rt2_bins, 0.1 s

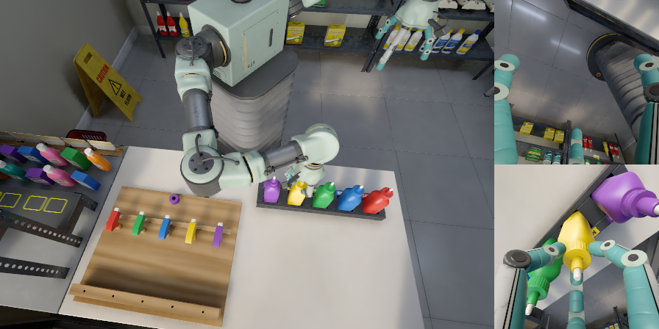R 479 -198 161, 0 0 -100, -79 62 0, 33, tips 0 -24 147, 22 13 147, -21 12 147. L 452 200 415, 0 0 -100, 0 -100 0, 142, tips 0 82 147, 71 -41 147, -71 -41 147. Base. Camera 581 -548 879, -34 34 -88, 72 69 -1

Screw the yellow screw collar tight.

0 128 128 128 128 128 128 226 128 131 127 124 125 126 132 126 126 128 128 128 128 128 128 0 128 128 128 128 128 128 128 128 128 128 128 128
